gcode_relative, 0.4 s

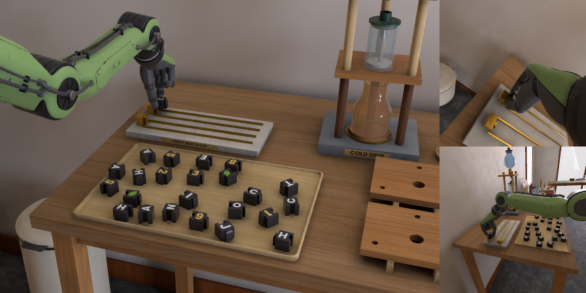R 720 -58 51, 1 -4 -100, 96 27 0, 9, tips 15 30 124, 15 63 125, 7 45 63, -10 43 56. Base. Camera -246 -778 596, 76 44 -49, 50 -87 0

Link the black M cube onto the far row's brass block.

G91 G1 X0.0 Y0.2 Z-9.1 A0.0 B0.0 C0.0 S0.0
